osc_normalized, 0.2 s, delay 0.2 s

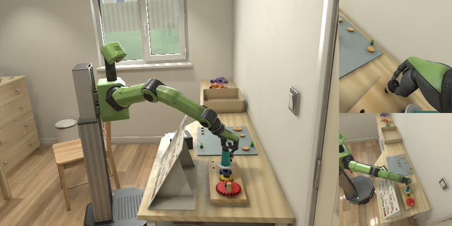R 578 -561 93, 1 3 -100, 100 -4 1, 4, tips 0 35 123, 22 63 125, 7 45 69, -11 42 61. Base. Camera 118 -1747 737, 14 93 -32, 98 -17 -6

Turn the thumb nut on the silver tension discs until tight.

[0.000, 0.000, 0.000, 0.000, 0.000, 0.000, 0.65, 0.019, -0.013, -0.004, -0.011, 0.012, 0.000, 0.000, 0.000, 0.000, 0.000, 0.000, 0.000, 0.000, 0.000, -0.002]
